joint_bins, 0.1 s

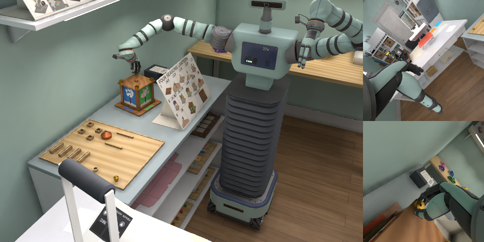R joints 79 100 -108 67 -119 124 -68, 254 -675 173, 0 1 -100, -100 -2 0, 16, tips 12 24 104, 20 54 105, 5 52 105. L joints 114 80 -65 97 131 -113 82, 470 259 512, 0 0 -100, -100 0 0, 81, tips 13 10 103, 18 -89 104, 3 -90 105. Torso joints 308. Base. Camera 1768 380 1036, -75 -37 -55, -45 90 0

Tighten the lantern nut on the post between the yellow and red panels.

121 121 128 106 141 141 136 5 128 125 129 128 129 128 128 129 129 128 128 128 128 128 128 128 255 128 128 128 128 128 128 128 128 128 128 128 128 128
